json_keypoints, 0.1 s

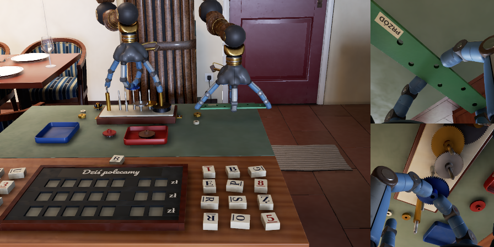R 477 -94 888, 0 0 -100, 92 -38 0, 10, tips 0 -14 162, 115 0 177, 0 16 162, -117 0 177. L 544 296 804, 0 0 -100, -100 8 0, 35, tips 0 30 163, 139 0 164, 0 -25 163, -137 0 164. Base. Camera 2003 87 1337, -93 1 -37, 3 100 -3
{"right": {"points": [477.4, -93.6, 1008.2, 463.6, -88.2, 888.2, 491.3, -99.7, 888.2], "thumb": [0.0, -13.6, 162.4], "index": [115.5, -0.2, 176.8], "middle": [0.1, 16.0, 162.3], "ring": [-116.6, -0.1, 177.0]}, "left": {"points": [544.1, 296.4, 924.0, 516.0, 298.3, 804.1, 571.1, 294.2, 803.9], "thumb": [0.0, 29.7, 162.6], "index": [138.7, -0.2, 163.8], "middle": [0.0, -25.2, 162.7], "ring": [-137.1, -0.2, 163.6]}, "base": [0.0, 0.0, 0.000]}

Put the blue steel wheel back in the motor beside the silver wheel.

{"right": {"points": [476.8, -93.4, 1008.0, 467.7, -89.9, 888.0, 486.1, -97.6, 888.0], "thumb": [0.0, -9.0, 159.2], "index": [115.1, -0.2, 177.0], "middle": [0.0, 9.3, 157.3], "ring": [-117.3, -0.1, 176.5]}, "left": {"points": [544.2, 296.4, 924.4, 523.5, 297.9, 804.5, 563.7, 294.9, 804.3], "thumb": [0.0, 14.6, 152.6], "index": [130.8, -0.3, 169.6], "middle": [0.6, -0.2, 143.7], "ring": [-129.8, 0.0, 168.8]}, "base": [0.1, 0.1, 0.000]}
